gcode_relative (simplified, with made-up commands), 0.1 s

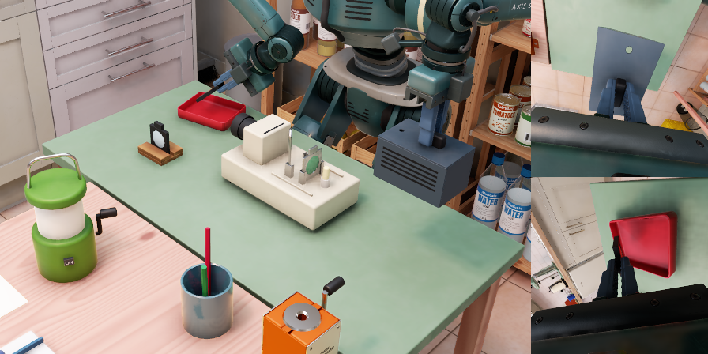R 311 -156 87, 17 -73 -66, -14 64 -75, 7. L 427 432 262, 1 0 -100, -100 2 -1, 14. Base. Camera 1338 912 854, -61 -55 -56, -68 73 3

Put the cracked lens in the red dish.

T1 G91 G1 X-0.4 Y-0.8 Z-0.9 A-0.5 B-0.1 C0.3 S4.3
T2 G91 G1 X0.0 Y0.0 Z0.0 A0.0 B0.0 C0.0 S8.5
